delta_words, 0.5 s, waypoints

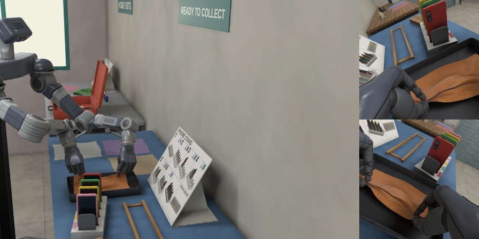R -405 763 1664, 25 96 12, 32 4 -95, 0, tips 14 40 123, 17 53 125, 7 45 63, -10 43 55, -22 42 50. L -248 764 1683, -27 96 -6, -32 -4 95, 1, tips 16 -29 124, 19 -44 123, 6 -45 63, -10 -43 55, -22 -42 51. Base. Camera 820, 1 28 96, 100 -4 0

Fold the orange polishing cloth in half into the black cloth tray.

R left 2 up 49 away 12 tipnear 2t502514495i502487495m500500500r500500500l500500500 L left 5 up 45 away 25 tipnear 1 close 1t500483495i501512494m500500500r500499500l501500500 B500500500
